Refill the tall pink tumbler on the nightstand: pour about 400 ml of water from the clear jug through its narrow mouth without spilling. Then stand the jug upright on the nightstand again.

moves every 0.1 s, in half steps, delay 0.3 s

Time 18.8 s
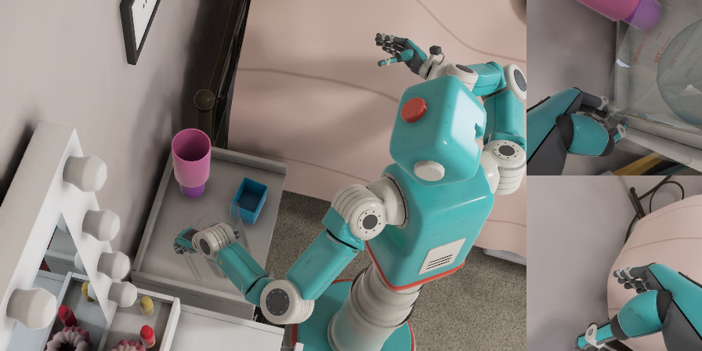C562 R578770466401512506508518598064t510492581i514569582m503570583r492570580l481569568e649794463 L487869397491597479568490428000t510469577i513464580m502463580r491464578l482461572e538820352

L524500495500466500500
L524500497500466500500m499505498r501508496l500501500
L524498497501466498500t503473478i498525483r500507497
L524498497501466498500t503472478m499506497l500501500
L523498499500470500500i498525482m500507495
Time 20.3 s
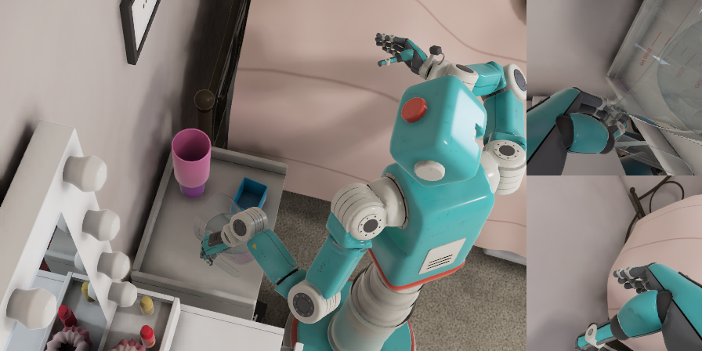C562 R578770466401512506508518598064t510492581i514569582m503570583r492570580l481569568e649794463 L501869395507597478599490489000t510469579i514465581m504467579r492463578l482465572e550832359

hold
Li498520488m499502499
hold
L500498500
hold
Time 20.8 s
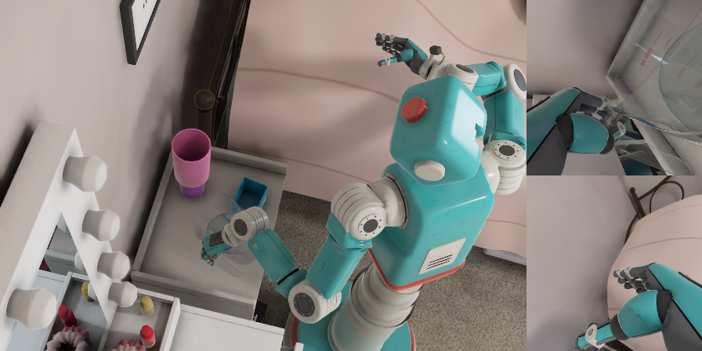C562 R578770466401512506508518598064t510492581i514569582m503570583r492570580l481569568e649794463 L501869395507597478599490489000t511469578i514465581m504467579r491464577l482465572e550832359

Lm500504497
hold
hold
hold
L504498499502500501500
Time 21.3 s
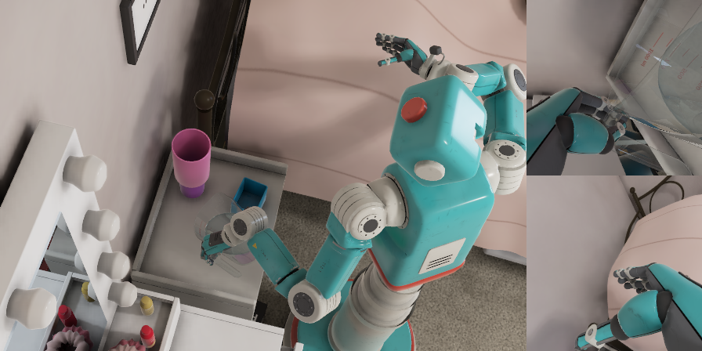C562 R578770466401512506508518598064t510492581i514569582m503570583r492570580l481569568e649794463 L501869395507597478599490489000t510469578i514465581m503467579r491464577l482465572e550832359

L506498498504500505500i498521487m501505496r501504499
L508496500502502508500
L510496499503502510500e507496489
L510498497504502513500m499502499
L511498497505504517500
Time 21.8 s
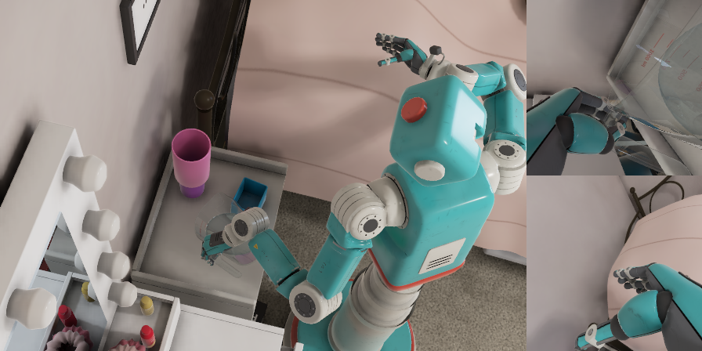C562 R578770466401512506508518598064t510492581i514569582m503570583r492570580l481569568e649794463 L501868395505598479599493489000t510469578i514465581m504467579r491464577l482465572e552832358

L515496495506506519500
L517496495508506520500r501504499
L517498493508504520500t503476484i498523484m500504497r501505499
L517500493508504520500t504473480i498525482m500506496r501506498e528492483
L517502493507504523500t506470475i498526480e519486480
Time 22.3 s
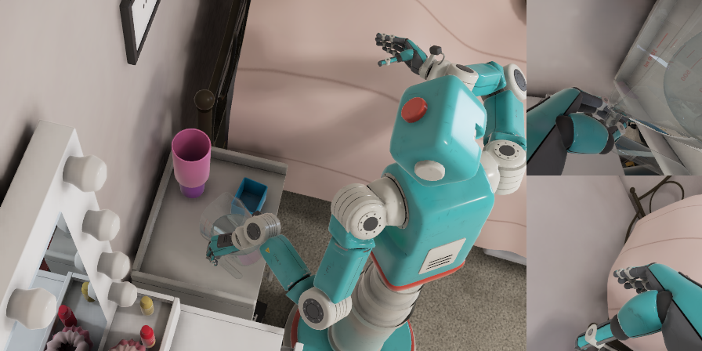C562 R578770466401512506508518598064t510492581i514569582m503570583r492570580l481569568e649794463 L504868395490598482599507485000t510469578i514465581m504467579r492464578l482465572e558831354

L514504492509504522500i498526479r501507497e517484480
L514504492509504522500l500501500e516486483
L514506492508504520500t506473477i498526479m502507495e512488484
L514506492508504519500r502506498e510490486
L512506490507504517500e512492492
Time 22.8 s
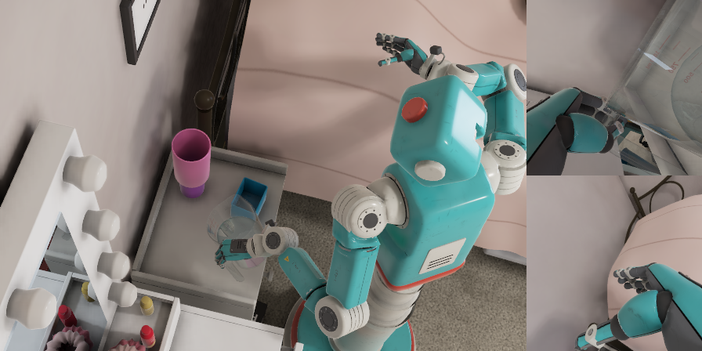C562 R578770466401512506508518598064t510492581i514569582m503570583r492570580l481569568e649794463 L507869393470595490594528482000t509467577i514466580m502468579r491465577l482465572e564827349

L510508493507504515500e511496495
L508508493506504513500t507474478i498525481m501507495r501505499e508498498
L507506496505504511500m501505497r500505498e503498497
L505504496505502509500i498524482r500505498e499498498
L505504496504502505500i498525481m500506497
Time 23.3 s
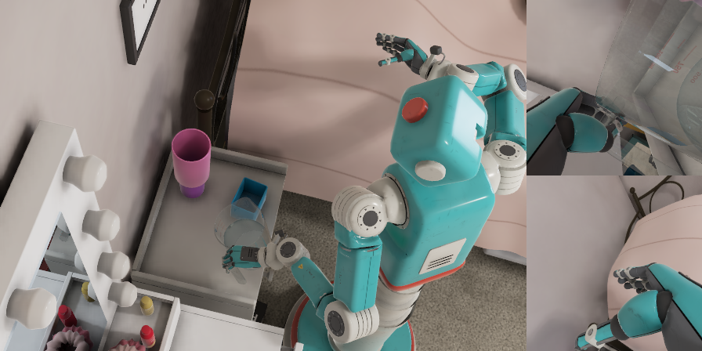C562 R578770466401512506508518598064t510492581i514569582m503570583r492570580l481569568e649794463 L509870391455589497588544481000t509465577i514468579m502468578r493465577l481466572e567825347

L503504497503500503500i498525480r501505498e493498498
Le489498497
Lt505480486i498522484m501504498r501504499
L501500498500500500500t504485492i498519488m501502500r500503499
Lt504484491l500501500
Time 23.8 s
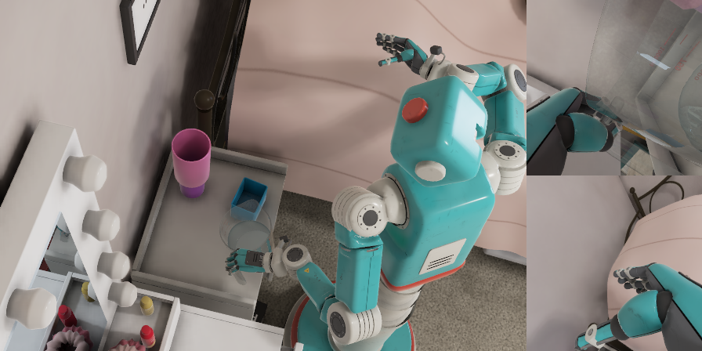C562 R578770466401512506508518598064t510492581i514569582m503570583r492570580l481569568e649794463 L510871391449586500584550481000t509465577i514468580m502468579r492466577l481466572e566825346

Lt504482488i498520486m500502498r500504498
Lt504484490i498519486m500502498r501504499
Lt504483490i498520486
hold
L499500496
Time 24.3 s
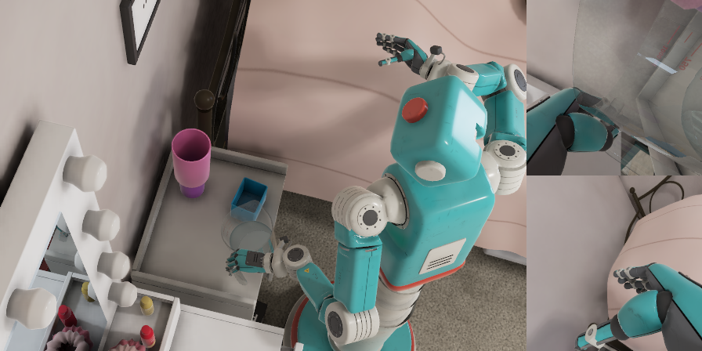C562 R578770466401512506508518598064t510492581i514569582m503570583r492570580l481569568e649794463 L510871391448586500584551481000t510466577i514468580m503468579r492466577l481467572e566825346

Lr500505498
L499500498
hold
Lr501505498
hold
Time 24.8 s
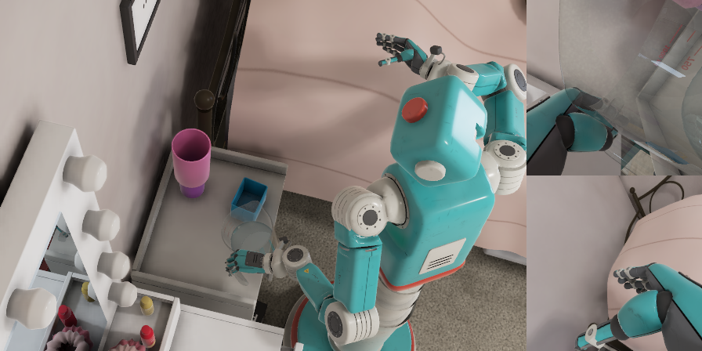C562 R578770466401512506508518598064t510492581i514569582m503570583r492570580l481569568e649794463 L510871391448586500584551481000t509465578i514469580m503468579r492467578l481467572e566825346

Li498520486
Lt505482488i498521484m500503498
L499500498501498502500t506478483i498522481m500505497r501506497
L499500498503498503500t505484490i498520485m500503499r500505498e492500500
L497500497504498507500t505482488i498520485e488500502
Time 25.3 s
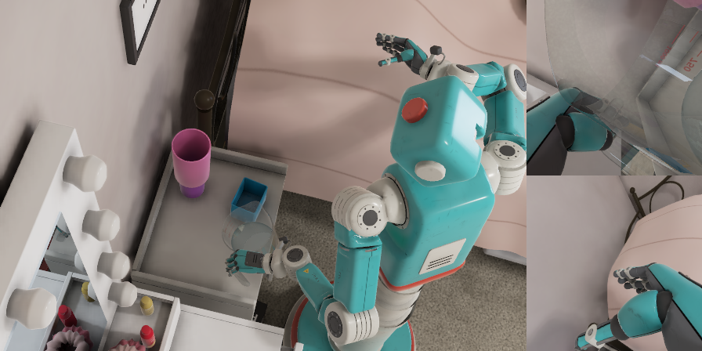C562 R578770466401512506508518598064t510492581i514569582m503570583r492570580l481569568e649794463 L510871391448586500584551481000t509465578i514470580m503468579r493468578l481467572e566825346

L496500495503498510500t506478483i498521482m500505497r500505497
L496500495503496511500t508475478i498523480m501506496r502507496e495506506
L496500495503494511500t508474476i498523479
L494500494506494513500i498521481m500506496
L494502494506494513500t508475478m501505497r503507496
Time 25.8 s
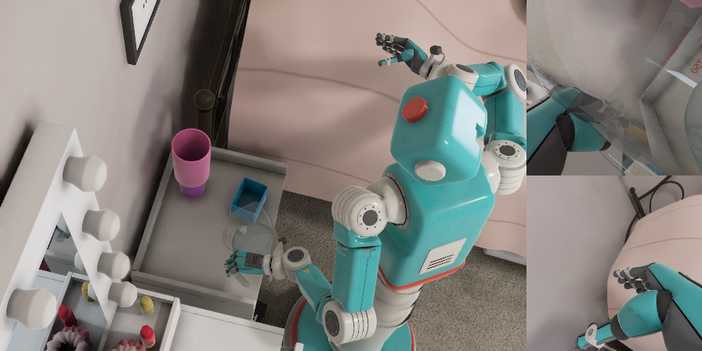C562 R578770466401512506508518598064t510492581i514569582m503570583r492570580l481569568e649794463 L509871390443582501581556483000t509465577i514472579m503469579r492469577l481467572e565825346

L494502494504494513500i498519482r503508496
L494500495504494513500m500502499e493508511
L494500495503496511500
L494500495505496511500i499519483
L496500495505496509500
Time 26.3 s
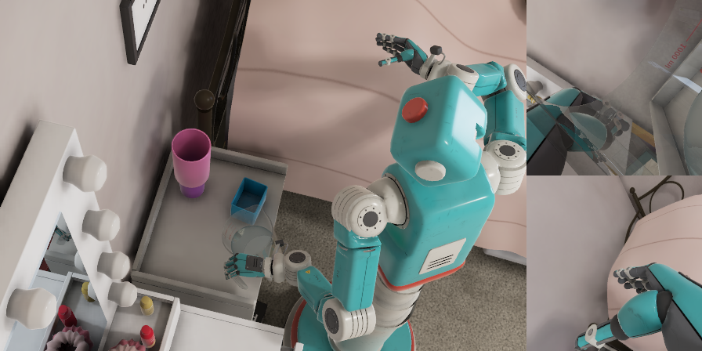C562 R578770466401512506508518598064t510492581i514569582m503570583r492570580l481569568e649794463 L507872389433575501574566489000t510463577i513474577m503472577r492472577l481467572e565827349

L497500497502496508500r502507495
hold
L499500498501498502500
L499500498
Lr502507495
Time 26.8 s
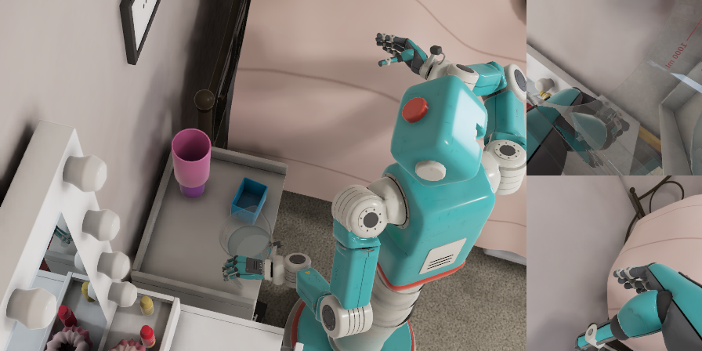C562 R578770466401512506508518598064t510492581i514569582m503570583r492570580l481569568e649794463 L506872388427568501568573493000t510464577i513474577m503473576r492472577l481467572e564828350

hold
L499500498
hold
hold
L498500499
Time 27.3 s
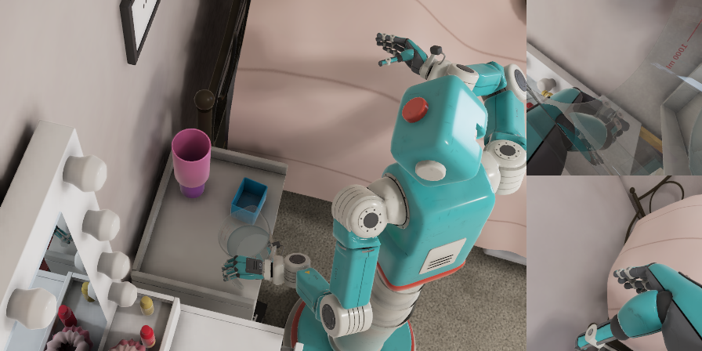C562 R578770466401512506508518598064t510492581i514569582m503570583r492570580l481569568e649794463 L506872388427568501568573494000t510464577i513474577m503473576r493473577l481467572e564829350

L496500499502500501500r502507495
L491498498
L489498497500500500500i499519484
L485498498500502500500
L483498499i499515489
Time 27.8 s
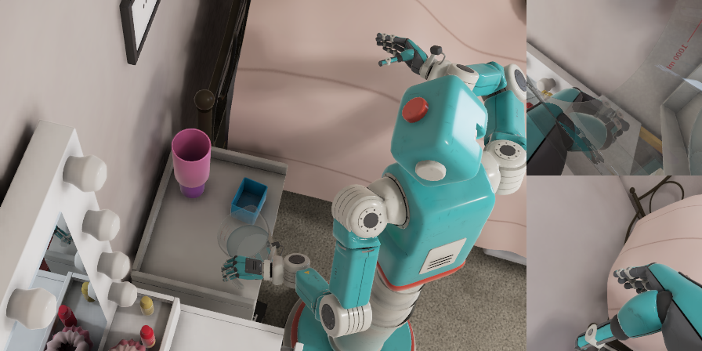C562 R578770466401512506508518598064t510492581i514569582m503570583r492570580l481569568e649794463 L505872388426568501568573494000t510463577i513474577m503473576r493473577l481467572e564829350

L480498498502502499500t507475477i499516487r502508494l500501500
L480498498501502498500r502507495
L480498498499502498500
L480498498500502500500
L483498499502502499500r502508494
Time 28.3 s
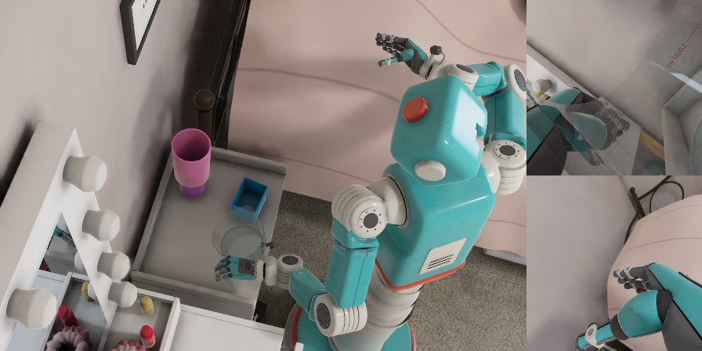C562 R578770466401512506508518598064t510492581i514569582m503570583r492570580l481569568e649794463 L501871388426568503567574493000t510463577i513474579m503473576r493473577l481467572e561828350

L487498500502502499500
L491498498
Lt508475478
hold
hold
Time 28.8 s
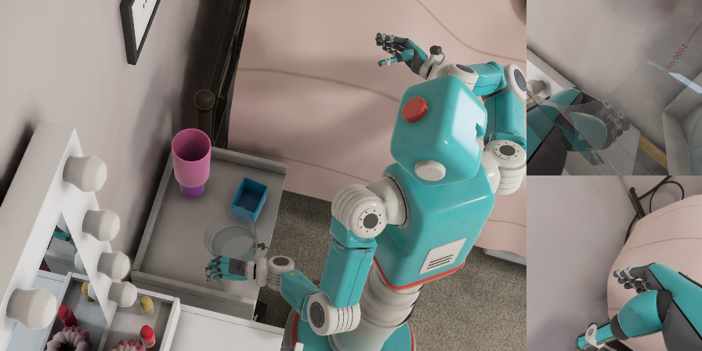C562 R578770466401512506508518598064t510492581i514569582m503570583r492570580l481569568e649794463 L496871388426568504567574491000t510463577i513474578m503473576r493473577l481468572e558828351

Lt508475477
L504500499500498500500
L506500500501496502500
L509500502501494504500
L511502503502492508500
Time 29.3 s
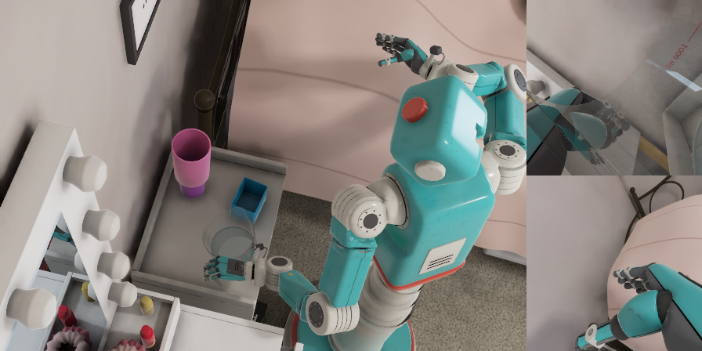C562 R578770466401512506508518598064t510492581i514569582m503570583r492570580l481569568e649794463 L496871388426568504567574491000t510463577i513474578m503473576r493473577l481468572e558828351

L513502502503490510500
L515502502501488510500m500502499
L515500502501488510500
L516500504501488510500
L515502502502490508500
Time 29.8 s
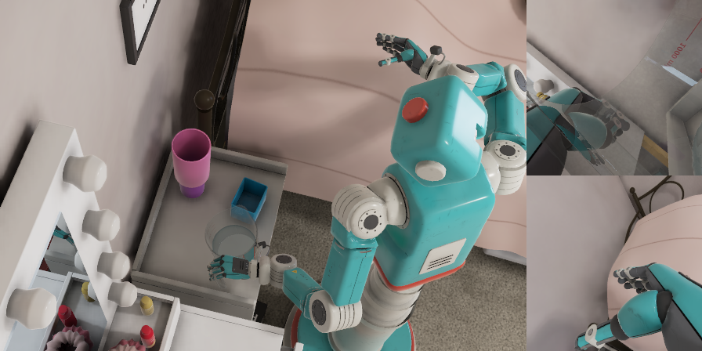C562 R578770466401512506508518598064t510492581i514569582m503570583r492570580l481569568e649794463 L499871388422563500563578496000t510463577i513474578m503472576r493473577l481468572e561831354

L513502500502492506500t508477478m500503499
L509500502502492506500t508478479i498517487e495506510
L506500500t508478480e489504505
L504500501501498502500l501501500e490502503
Li498518486
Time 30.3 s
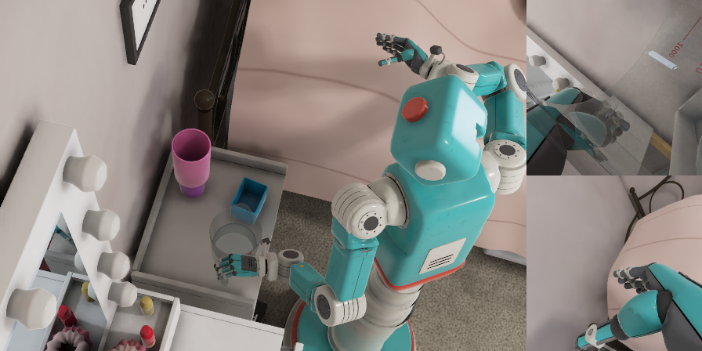C562 R578770466401512506508518598064t510492581i514569582m503570583r492570580l481569568e649794463 L502872389418556493556583502000t510461576i513474578m503473576r493473576l481468572e563833358

L501500498500498500500i498518485
Li498519483
Li498520482m500503499r501505496
hold
Lt500502502i500496503m499485506r498487507l499492500
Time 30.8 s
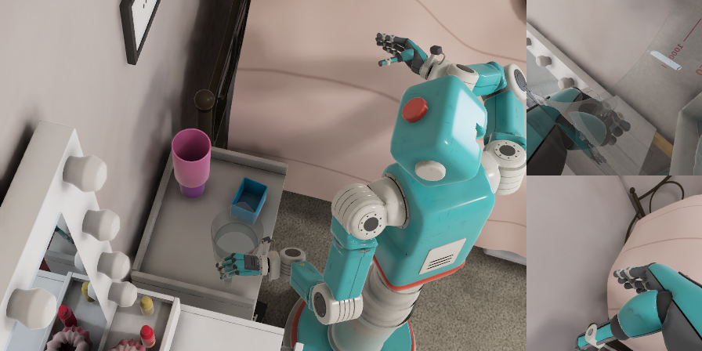C562 R578770466401512506508518598064t510492581i514569582m503570583r492570580l481569568e649794463 L503872389417555491555584503000t510460576i513475579m503473577r493475575l482469572e562834358

Lt496525507i502482507m500484505r498482507l498486502
Lt494535506i502479506m500483506r498479507l497479501
Lt492543504i502476504m500478509r498476504l501478499
Lt492545502i502476502m500478509r498476501l501480496
Lt494529499i500478498m500476505r499475497l500483494
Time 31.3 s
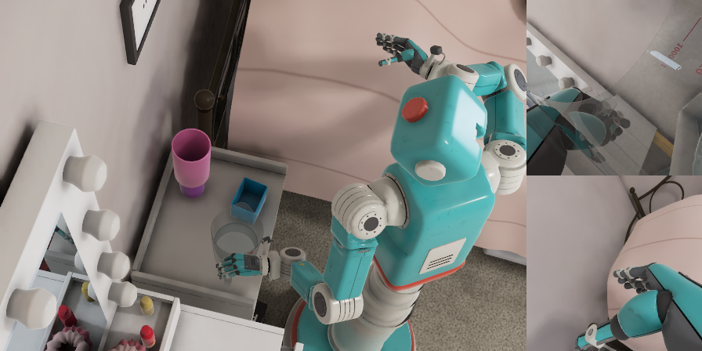C562 R579770466401512506508518598064t510492581i514569582m503570583r492570580l481569568e649794463 L503872389417555491555583503000t509463577i514468582m503471576r492462581l480459574e562834358

Lt499514497i500479496m500475500r499479494l499487494
Lt500510496i500480494m500475498r499481492l498489493
Lt500506496i501482492m500476494l498492494
Lt500501498m500483493
Lt499497501
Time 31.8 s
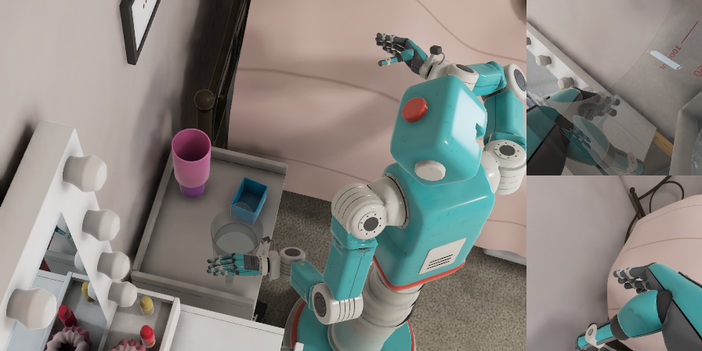C562 R578770466401512506508518598064t510492581i514569582m503570583r492570580l481569568e649794463 L503872389417555491555583503063t503507581i516432583m503435586r489426580l480431567e562834358

Lt499494503
hold
Lt504488504
L506496498t505484503
L511492497t502493502
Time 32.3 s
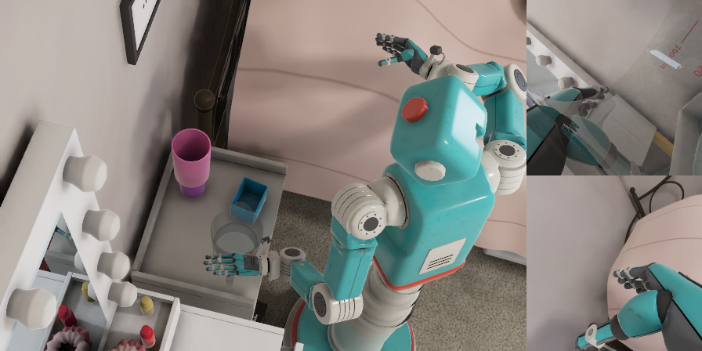C562 R578770466401512506508518598064t510492581i514569582m503570583r492570580l481569568e649794463 L503872389417555491555583503063t503508580i516418576m503414578r489417576l478426564e562834358

L523486493502502499500t498503499r501499499
L528480489505504496500t496509498i499499499e508482472
L528480489509506489500r501499499e506476465
L522484491514508483500t495508497
L518486490520508477500t496505498
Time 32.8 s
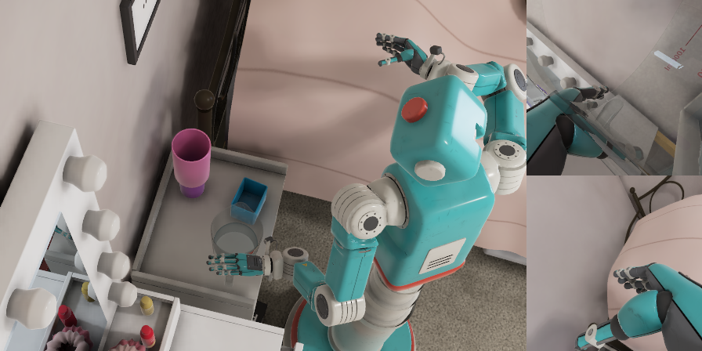C562 R578770466401512506508518598064t510492581i514569582m503570583r492570580l481569568e649794463 L506870389417556492556583503063t506499583i516417575m503414578r489417575l478425563e564832354

L514486492522508475500t499501500
L512486492523510474500t501498501
L510486493525510473500t502498501
L508488493525508473500
L508488493523506472500
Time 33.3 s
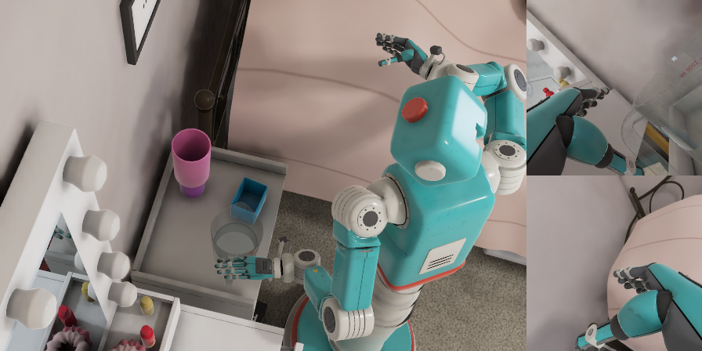C562 R578770466401512506508518598064t510492581i514569582m503570583r492570580l481569568e649794463 L511866387429570507570571511063t501507580i515419576m503414578r490416574l478425563e565824345

L506488494523506472500
L506490494525506472500
L505490494525506473500e481462479
L505490494523506474500
L503490497523504472500e491468484
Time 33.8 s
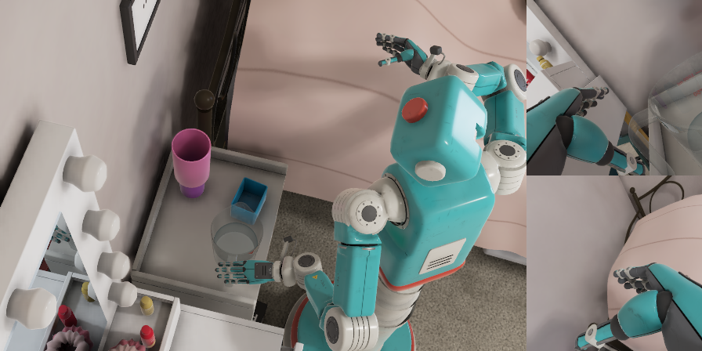C562 R578770466401512506508518598064t510492581i514569582m503570583r492570580l481569568e649794463 L514864386449581528586548519063t503505581i515418576m503414578r490416574l478425563e563814338

L503490497525502472500e505476488
L503492495525500472500e512480490
L505492494525500472500e525488494
L503492495523500474500e533496498
L501490496525500473500e532500501
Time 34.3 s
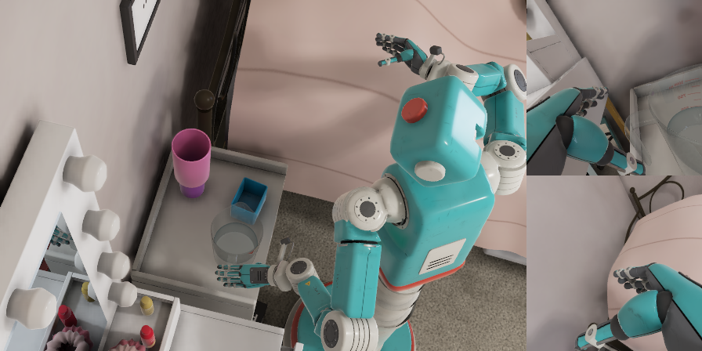C562 R578770466401512506508518598064t510492581i514569582m503570583r492570580l481569568e649794463 L515861386471583548595520523063t503505581i515418576m503414578r490416574l478425563e562806334

L501490496525498473500e521500502
L501490496525496473500e515498500
L501490498525494473500e510498499
L501490498525492473500e504500501
L499490498527492473500e502500499
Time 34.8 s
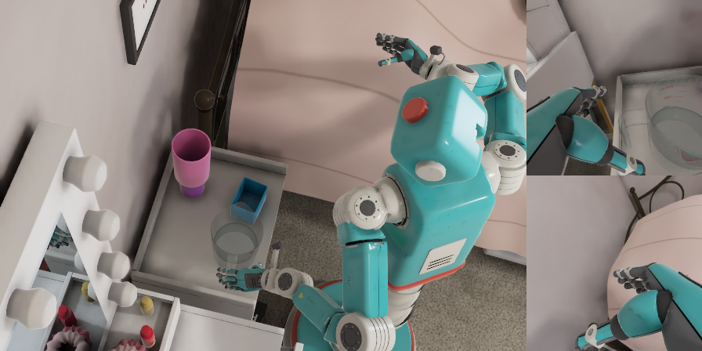C562 R578770466401512506508518598064t510492581i514569582m503570583r492570580l481569568e649794463 L516859385490575565596491525063t503505581i515418576m503414578r490416574l478425563e569805333

L499490498528490475500e500500500
L500488500528488477500e504502501
L500488500527484479500e504502501
L498488501528482483500e507504502
L498488501528480489500
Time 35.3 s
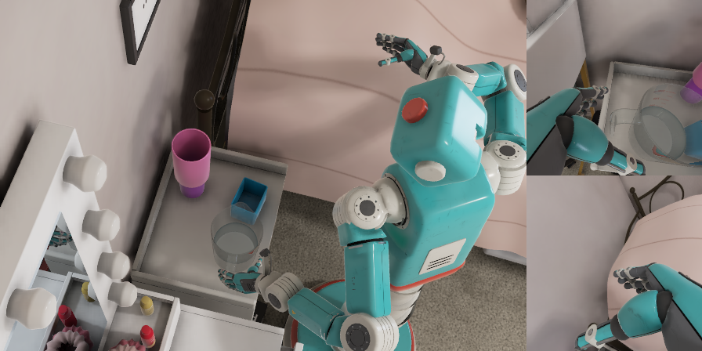C562 R578770466401512506508518598064t510492581i514569582m503570583r492570580l481569568e649794463 L516856385500559581589464526063t503505581i515418576m503414578r490416574l478425563e570805333

L496486501528476496500
L496488501527474500500
L495488504526476509500
L495488504523476514500
L495488504522476518500
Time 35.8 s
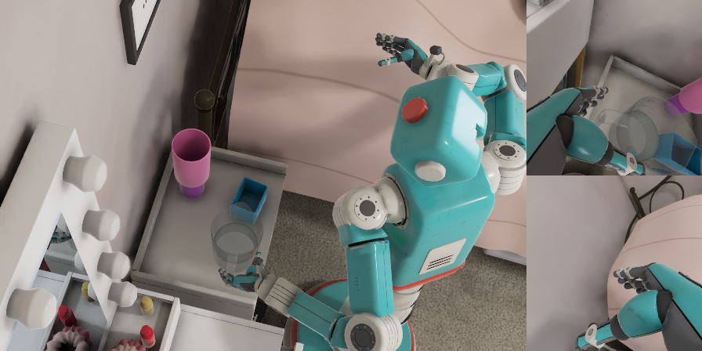C562 R578770466401512506508518598064t510492581i514569582m503570583r492570580l481569568e649794463 L514852386489537592580448530063t503505581i515418576m503414578r490416574l478425563e574807335

L495490504522478523500
L495492504520482525500
L494494502518482526500
L494496502519484528500e487514504
L497498503517486528500
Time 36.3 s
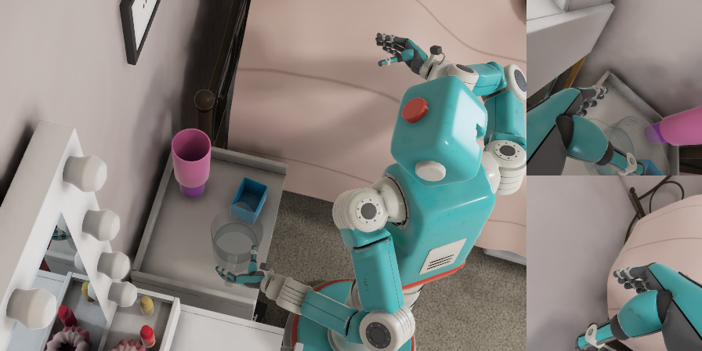C562 R578770466401512506508518598064t510492581i514569582m503570583r492570580l481569568e649794463 L512849388466514593580453536063t503505581i515418576m503414578r490416574l478425563e580813340

L497498503515488529500
L497498503515488529500
L499498502514492527500
L502500501511494524500
L504504501508496520500
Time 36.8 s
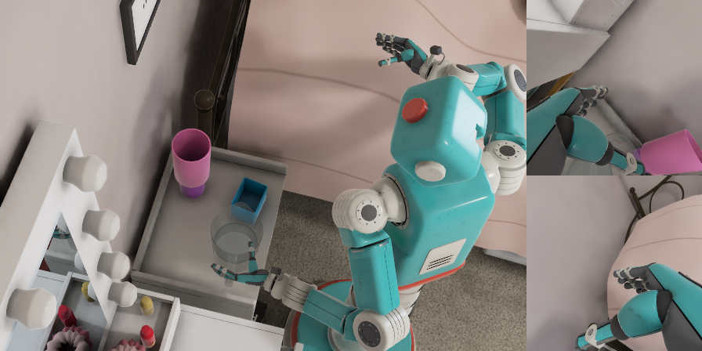C562 R578770466401512506508518598064t510492581i514569582m503570583r492570580l481569568e649794463 L510848389454490588585468541063t503505581i515418576m503414578r490416574l478425563e577818342

L506506500508496519500
L508508498507496515500
L511508497505498511500
L514508498e494504502
L512506498e493500498
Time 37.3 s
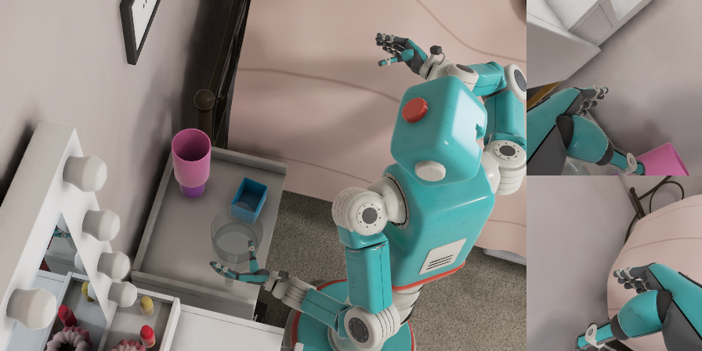C562 R578770466401512506508518598064t510492581i514569582m503570583r492570580l481569568e649794463 L511848389453473584588481543063t503505581i515418576m503414578r490416574l478425563e575823345

hold
hold
L501500498
hold
hold
